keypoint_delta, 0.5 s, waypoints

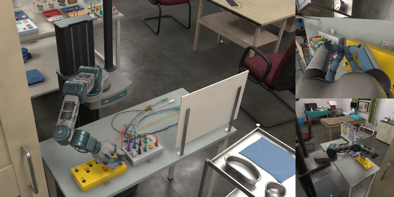R -76 1214 1146, 59 74 31, -80 57 18, 6, tips 0 -15 158, 10 0 155, 0 10 155, -16 0 157. Base. Camera 1289, 3 60 80, 100 -5 0

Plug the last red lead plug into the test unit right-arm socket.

R512493503479518496487509492t500505498i498500499m500498499r506500498
